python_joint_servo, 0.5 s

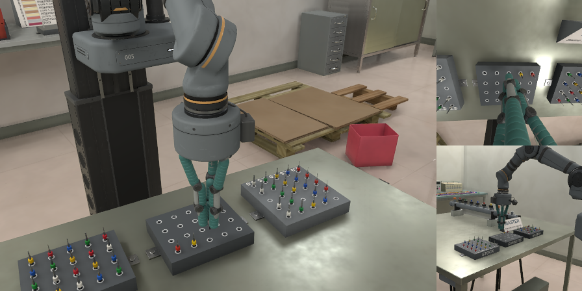R joints 24 -17 57 77 -14 54 -59, 650 -118 76, -1 1 -100, 61 -79 -1, 6. Torso joints 794. Camera 1087 -406 484, -73 51 -46, 58 81 -1
arm.servo_j([0.422, -0.299, 0.996, 1.343, -0.244, 0.944, -1.036])
arm.gripper.move(0.006)
torso.move(0.794)

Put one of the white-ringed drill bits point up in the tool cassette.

arm.servo_j([0.421, -0.299, 1.045, 1.343, -0.229, 0.884, -1.017])
arm.gripper.move(0.000)
